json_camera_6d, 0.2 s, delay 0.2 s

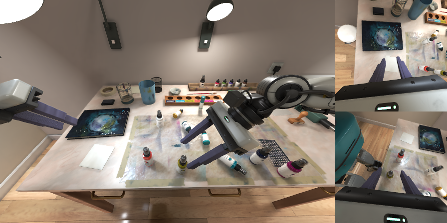R 64 124 342, -61 64 47, -14 -67 73, 70. L -333 39 365, 17 42 89, 96 -28 -5, 40. Base. Head -2 42. Camera 458, 0 -74 -67
{"right": {"position": [0.064, 0.124, 0.342], "rotation": [-0.780, -0.382, -0.496, -0.140, -0.666, 0.733], "gripper": 0.070}, "left": {"position": [-0.333, 0.039, 0.365], "rotation": [-0.225, -0.862, 0.453, 0.960, -0.275, -0.047], "gripper": 0.040}, "base": [0.000, 0.000, 0.000], "head": [-0.034, 0.732]}

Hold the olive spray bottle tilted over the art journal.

{"right": {"position": [0.064, 0.124, 0.342], "rotation": [-0.780, -0.380, -0.497, -0.141, -0.666, 0.732], "gripper": 0.070}, "left": {"position": [-0.273, 0.011, 0.411], "rotation": [0.036, -0.941, 0.336, 0.978, -0.036, -0.206], "gripper": 0.040}, "base": [0.000, 0.000, 0.000], "head": [-0.032, 0.731]}
